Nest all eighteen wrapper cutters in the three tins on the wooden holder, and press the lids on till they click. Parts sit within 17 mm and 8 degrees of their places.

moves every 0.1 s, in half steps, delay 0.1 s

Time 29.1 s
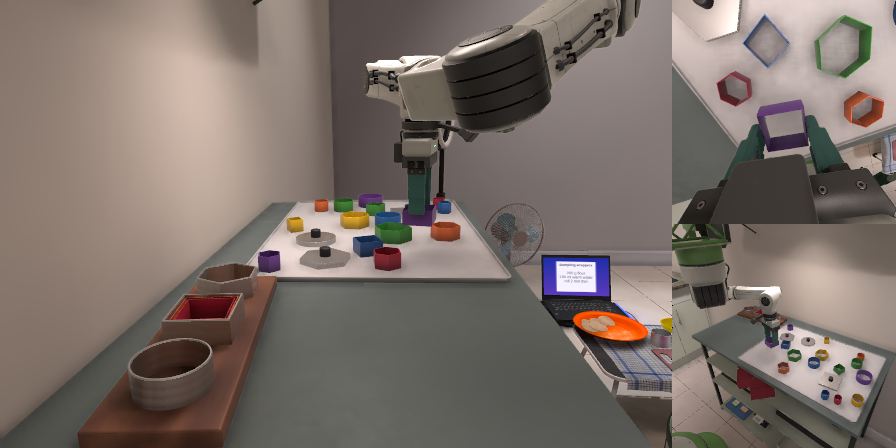C514 R533547462500600500531500595054e544492381

R424492423500492500500
R422500420500492500500
R420500421498490501500
R421500423498490501500
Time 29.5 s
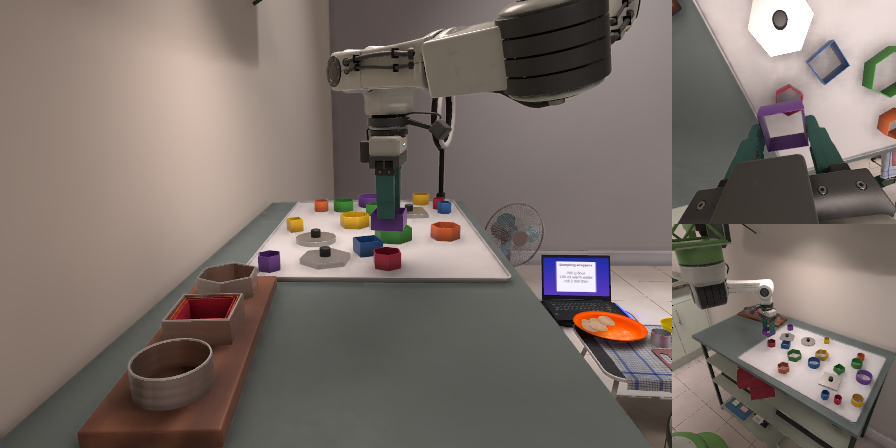C514 R516546446500600500525500597054e553486372

R424500423500492500500
R423500421500492500500e515484487
R423498421500490503500e506480492
R423498421498490501500
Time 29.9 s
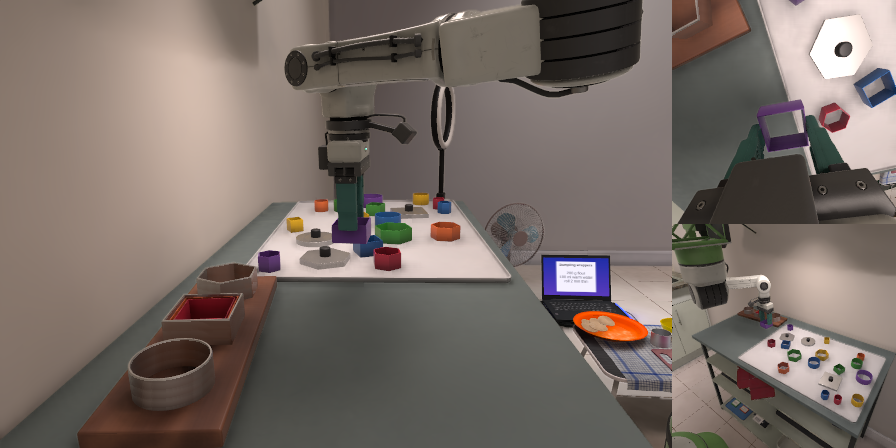C514 R500546429500600500519500598054e557483369

R423500421498490501500
R423500424500492500500
R423500424500492500500
R423498424498490501500e472488514
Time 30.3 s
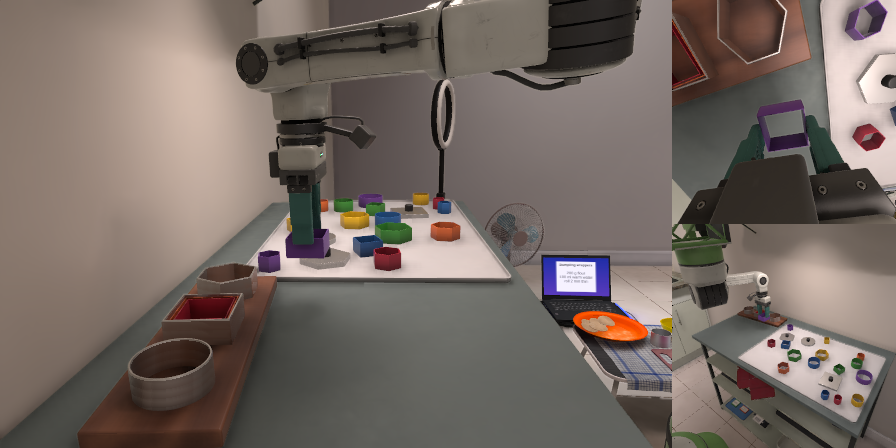C514 R483546412501600501512499599054e554482371

R421498423498490501500e469486516
R421500423500492503500e463490522
R423502424500492503500
R431504430498492501500
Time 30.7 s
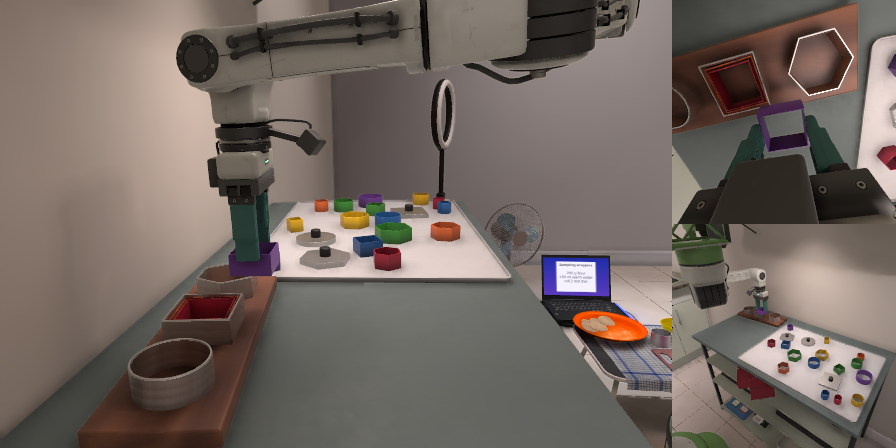C514 R466546396500600501505499600054e546480375

R441508442498492501500
R457516460498494501500
R475520477
R488516492
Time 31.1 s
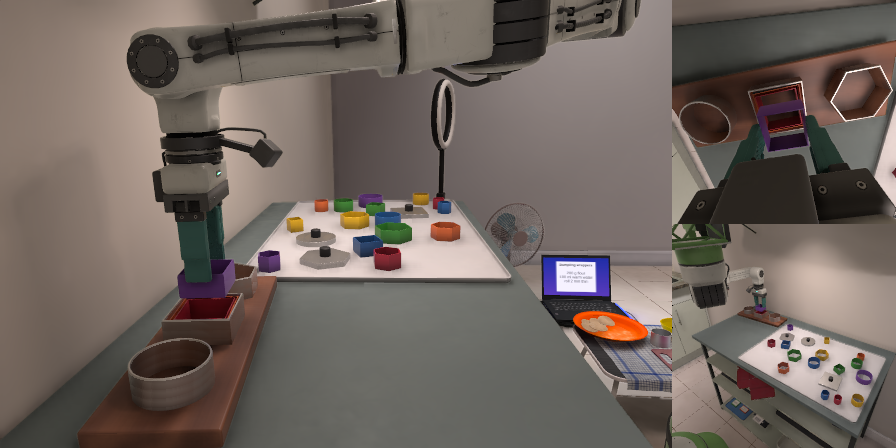C514 R457549386500600501501499600054e539481381

R496504498
hold
hold
R503508500500498500500
R503516500500496500500
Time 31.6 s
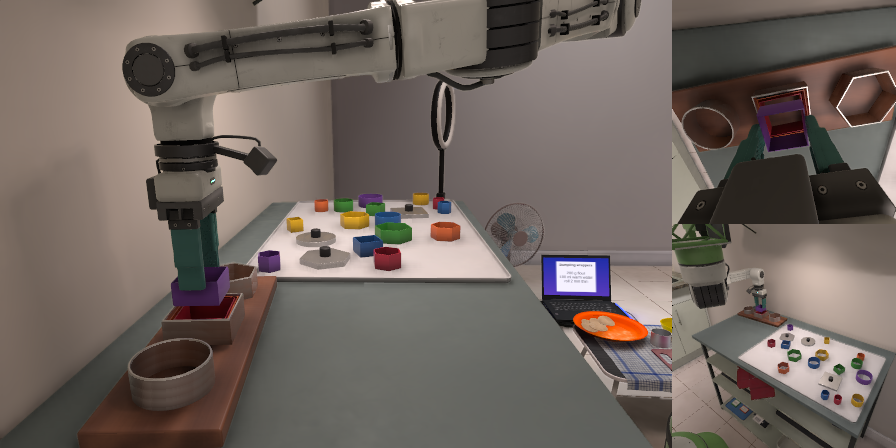C514 R456550386500600500501500600054e539481382

R501522502
R501520502
R501522502
R500520500
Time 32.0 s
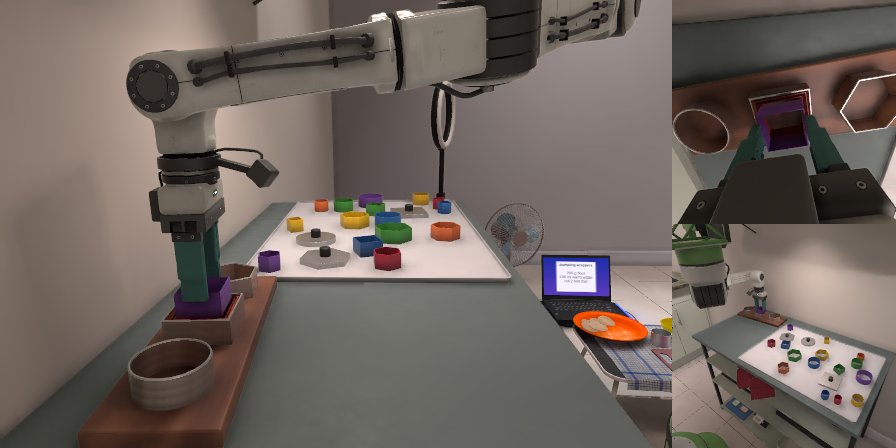C514 R457554386500600500500500600054e539484383

R500518500
R502512499
R500506500
hold
